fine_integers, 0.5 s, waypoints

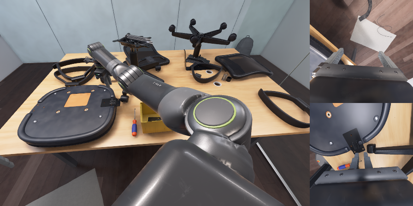R 719 -349 204, -1 -2 -100, 49 -87 1, 15. L 641 235 162, 0 0 -100, 0 100 0, 110. Camera 110 -61 683, 44 -53 -73, -76 -65 0
71854,-34943,20356,30223,7870,-234,1508,64120,23478,16215,-3,-31397,-34,11000

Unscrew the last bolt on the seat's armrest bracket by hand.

72891,-34158,20584,30727,6518,-36,1508,64099,23470,16236,-12,-31394,-38,11000
